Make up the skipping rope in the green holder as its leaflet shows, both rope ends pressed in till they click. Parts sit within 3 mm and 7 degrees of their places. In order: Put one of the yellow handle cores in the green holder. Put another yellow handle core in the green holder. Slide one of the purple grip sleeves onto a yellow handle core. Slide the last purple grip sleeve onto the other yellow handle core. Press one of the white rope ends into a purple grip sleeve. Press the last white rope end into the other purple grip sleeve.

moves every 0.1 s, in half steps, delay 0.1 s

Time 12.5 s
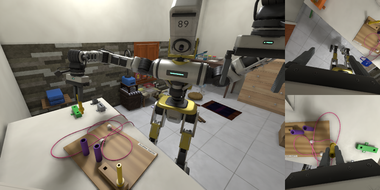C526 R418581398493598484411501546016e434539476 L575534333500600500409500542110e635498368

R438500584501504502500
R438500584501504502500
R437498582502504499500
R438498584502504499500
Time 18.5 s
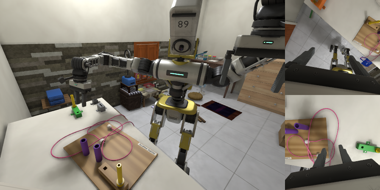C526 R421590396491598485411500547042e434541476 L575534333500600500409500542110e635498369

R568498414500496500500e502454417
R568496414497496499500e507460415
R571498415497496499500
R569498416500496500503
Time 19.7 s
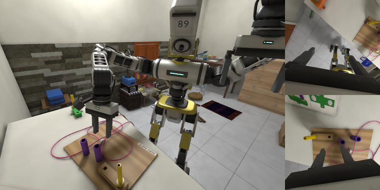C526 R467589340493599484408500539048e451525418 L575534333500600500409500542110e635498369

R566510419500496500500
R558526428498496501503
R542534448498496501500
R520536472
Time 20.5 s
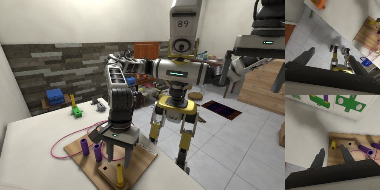C526 R484597319494598484406500535051e470534398 L575534333500600500409500542110e635498369

hold
hold
hold
R501512502
R501528502502500499500
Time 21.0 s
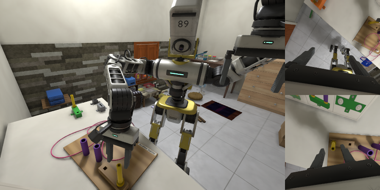C526 R484597319494598483406500535051e470534398 L575534333500600500409500542110e635498368

R498544501
R500550500
R500542500
R500530500
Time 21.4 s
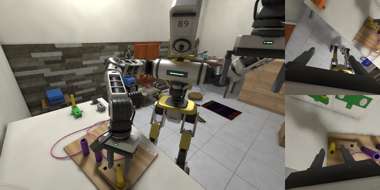C526 R484606319494599484406500535051e470538397 L575534333500600500409500542110e635498368

R500514500
hold
R500500500
R500500500500500500460
R500500500500500500460
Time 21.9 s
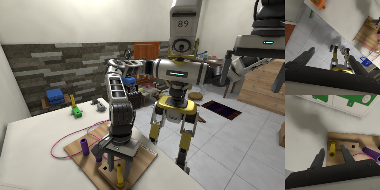C526 R484609319494599484406500535051e470540397 L575534333500600500409500542110e635498368

R500500500500500500460
R500500500500500500481
hold
hold
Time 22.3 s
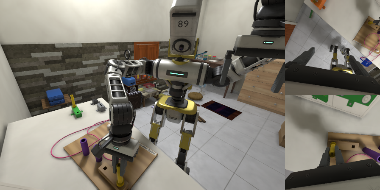C526 R484609319494599484406500535016e470540397 L575534333500600500409500542110e635498368

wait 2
R500480500
R497454503
R492426509
R484412520500502500500
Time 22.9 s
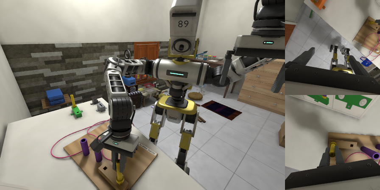C526 R484604319494599484406500535016e469538397 L575534333500600500409500542110e635498368

R470414537500504500500e467444539
R453430556500506500500e451448555
R440456573e437462570
R434480581502504499500
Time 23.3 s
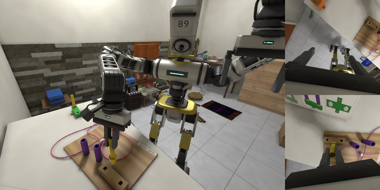C526 R476586329493598483407500538016e462527406 L575534333500600500409500542110e635498368

R431494584502504499500
R431498584502504499500
R432500586502504499500
R432502586500504500500
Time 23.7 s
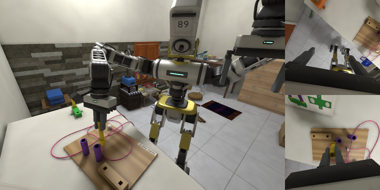C526 R461584348493598484409500541016e448524423 L575534333500600500409500542110e635498369

R429502585500504500500
R429500585502504499500e467510589
R432500586502506499500
R432500586
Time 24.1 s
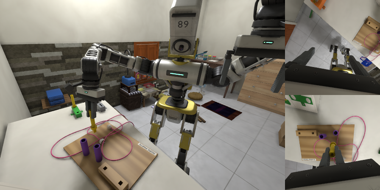C526 R446584366493598484410501543016e438526444 L575534333500600500409500542110e635498369

R431500584501504502500
R431500584503504501500
R431500584502504499500
R431500584500504500500
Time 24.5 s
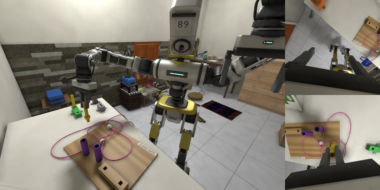C526 R433584383492598484411500546016e434533463 L575534333500600500409500542110e635498369

R429500585501506502500
R430500587
R431500584502504499500
R431500584500504500500
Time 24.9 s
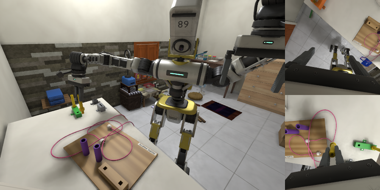C526 R416584404492598485413500549016e435543480 L575534333500600500409500542110e635498369

R431502584501504502500
R431504584501504502500
R433516582502506499500
R437534576502506499500e515534527
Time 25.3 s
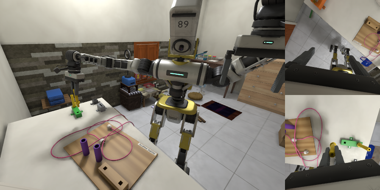C526 R401585422491598485414500552016e438551490 L575534333500600500409500542110e635498369

R452558558e514536523
R468572538501504502500
R482562523
R491544511500502500500
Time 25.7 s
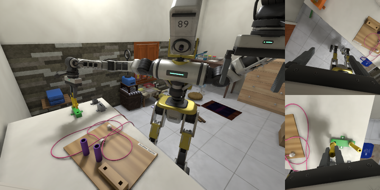C526 R392598434491599486416500554016e441558496 L575534333500600500409500542110e635498369

R497522503
hold
hold
hold
hold
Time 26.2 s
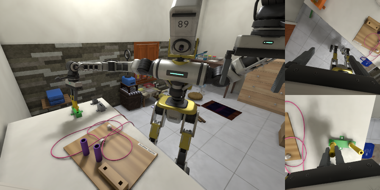C526 R391602434491599486416500555016e442559497 L575534333500600500409500542110e635498369

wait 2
R500502500
R500506500
R502512499500502500500
R502512499
R500512500
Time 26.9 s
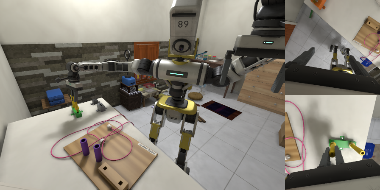C526 R392603434491599486417500556016e442559497 L575534333500600500409500542110e635498369

R500512500
R500512500
R500510500
R500510500
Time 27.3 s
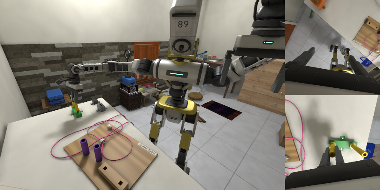C526 R391606434491599486417500556016e442559497 L575534333500600500409500542110e635498369

R500512500
R500512500
R500512500
R500510500
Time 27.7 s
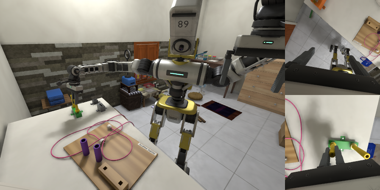C526 R391608434491599486417500556016e442560498 L575534333500600500409500542110e635498369

R500508500
hold
R500502500
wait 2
R500500500500500500516
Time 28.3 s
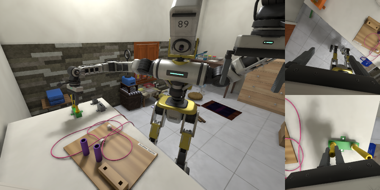C526 R391610434491599486417500556016e442560498 L575534333500600500409500542110e635498369

hold
hold
hold
R500492500
R500474500
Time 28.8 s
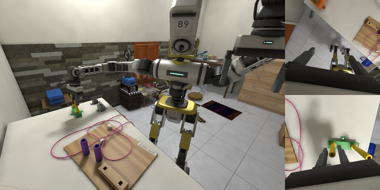C526 R391610434491599486417500556032e442560498 L575534333500600500409500542110e635498369

R503452495
R509428482500498500503
R520422466500494500506
R537442439500492500500
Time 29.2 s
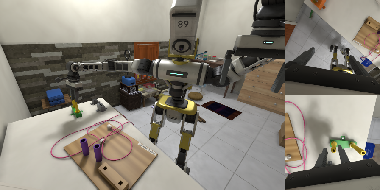C526 R392600433491599486417500555035e441558497 L575534333500600500409500542110e635498368

R548468418500492500503
R554488410500494500500
R555498408500494500504
R555502408500494500500
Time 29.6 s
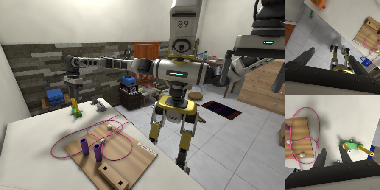C526 R400591419491598485414500551041e437550489 L575534333500600500409500542110e635498369

R555502408500494500503
R555502408500494500500
R554502408497492499504e492456427
R554502408497492499500
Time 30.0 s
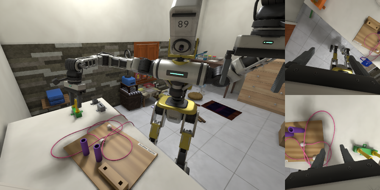C526 R412592399492599486412499547048e434542475 L575534333500600500409500542110e635498369

R554502410498494501500
R556504409500494500500
R555506408500494500506
R554512408498494501500
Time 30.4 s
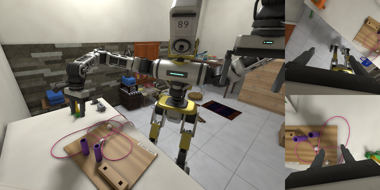C526 R426593377493599485409500542052e434534457 L575534333500600500409500542110e635498369

R550526416498492501504
R539546434498492501500
R528556452498494501500
R514548474e508510468
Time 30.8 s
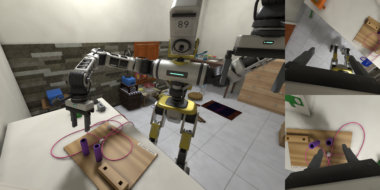C526 R436599359493599484407499537062e437533439 L575534333500600500409500542110e635498369

R505532490500498500500
R499516498
hold
hold
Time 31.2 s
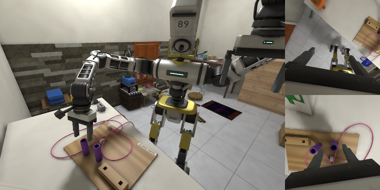C526 R438606355493599484406499535062e438535434 L575534333500600500409500542110e635498369

hold
hold
R497512499499500498500
R494528500
R494542500
